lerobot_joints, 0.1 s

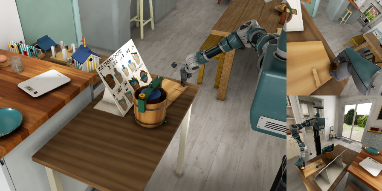R joints 69 70 -110 72 44 -42 99, 493 -582 21, 1 0 -100, 49 -87 0, 12, tips 15 28 124, 15 65 125, 7 44 66, -10 41 59, -21 40 53. Torso joints 759. Base. Camera 136 805 890, 34 -75 -56, -91 -42 2
{"j1.pos": 68.6, "j2.pos": 70.4, "j3.pos": -110.0, "j4.pos": 72.4, "j5.pos": 43.9, "j6.pos": -42.4, "j7.pos": 99.3, "grip.pos": 12, "thumb_x.pos": 14.9, "thumb_y.pos": 28.1, "thumb_z.pos": 123.9, "index_x.pos": 15.1, "index_y.pos": 65.5, "index_z.pos": 125.0, "middle_x.pos": 6.8, "middle_y.pos": 43.7, "middle_z.pos": 65.8, "ring_x.pos": -10.0, "ring_y.pos": 40.6, "ring_z.pos": 58.8, "little_x.pos": -21.4, "little_y.pos": 40.3, "little_z.pos": 53.0, "t1.pos": 759.4, "forward.pos": 0.0, "left.pos": 0.0, "turn_left.pos": 0.0}

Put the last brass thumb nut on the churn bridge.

{"j1.pos": 70.2, "j2.pos": 72.2, "j3.pos": -109.3, "j4.pos": 74.7, "j5.pos": 44.6, "j6.pos": -43.9, "j7.pos": 97.0, "grip.pos": 0, "thumb_x.pos": 15.9, "thumb_y.pos": 41.0, "thumb_z.pos": 120.2, "index_x.pos": 17.1, "index_y.pos": 51.6, "index_z.pos": 121.1, "middle_x.pos": 6.8, "middle_y.pos": 43.7, "middle_z.pos": 64.2, "ring_x.pos": -10.0, "ring_y.pos": 41.4, "ring_z.pos": 57.4, "little_x.pos": -21.0, "little_y.pos": 40.4, "little_z.pos": 52.1, "t1.pos": 759.5, "forward.pos": -0.1, "left.pos": 0.0, "turn_left.pos": 0.0}
